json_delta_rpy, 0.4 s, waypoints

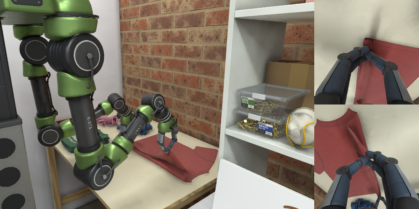R 472 -172 115, 0 0 -100, -98 18 0, 0, tips 0 -4 146, 12 6 147, -12 3 147. L 479 162 54, 0 1 -100, 100 10 0, 0, tips 0 5 145, 12 -3 147, -12 -4 147. Base. Camera -162 -878 587, 61 75 -27, 77 -63 0

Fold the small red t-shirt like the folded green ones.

{"right": {"position": {"x": -42.1, "y": -1.9, "z": -3.5}, "rotation": {"roll": -0.2, "pitch": -0.4, "yaw": 0.5}, "thumb": {"thumb_x": 0.0, "thumb_y": 31.5, "thumb_z": -22.0}, "index": {"index_x": 0.0, "index_y": -26.1, "index_z": -14.8}, "middle": {"middle_x": 0.0, "middle_y": -25.9, "middle_z": -16.0}}, "left": {"position": {"x": -24.1, "y": 1.0, "z": 3.7}, "rotation": {"roll": -0.5, "pitch": 0.2, "yaw": 0.0}, "thumb": {"thumb_x": 0.0, "thumb_y": -31.5, "thumb_z": -21.7}, "index": {"index_x": 0.0, "index_y": 27.6, "index_z": -16.4}, "middle": {"middle_x": 0.0, "middle_y": 25.5, "middle_z": -15.1}}, "base": {"forward": -0.1, "left": 0.2, "turn_left": 0.0}}
